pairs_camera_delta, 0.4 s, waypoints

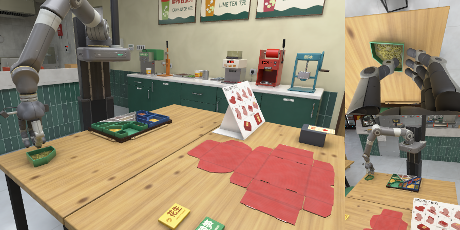R -574 112 925, 1 97 25, -72 -17 67, 16, tips 0 -21 176, 30 19 178, 0 18 178, -30 19 178. Base. Camera 448, 2 -96 -28

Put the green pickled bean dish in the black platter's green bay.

position x=-1 y=+28 z=+8 rotation rx=+0.3 ry=-0.6 rz=+0.2 grip=-1 thumb thumb_x=+0 thumb_y=+1 thumb_z=+0 index index_x=+0 index_y=+0 index_z=+0 middle middle_x=+0 middle_y=+0 middle_z=+0 ring ring_x=+0 ring_y=+0 ring_z=+0
